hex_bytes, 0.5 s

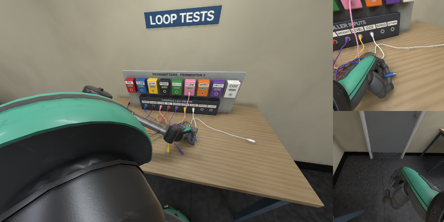R 563 381 -172, 13 89 44, 80 17 -58, 10, tips 18 29 106, 18 65 108, 7 43 74, -10 40 66, -22 39 59. L 131 562 396, 50 86 -12, -23 0 -97, 0, tips 18 -35 105, 20 -57 107, 6 -43 72, -10 -40 65, -21 -39 59. Base. Head 51 37. Camera 558, -4 64 77, 100 6 0

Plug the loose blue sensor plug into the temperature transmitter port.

800800800800800800E57800800800800800800800800800800800800800800800800800800800800800FF880C7BA7D580E8447D68017FF7C38018017C38067F27CC800800800800800
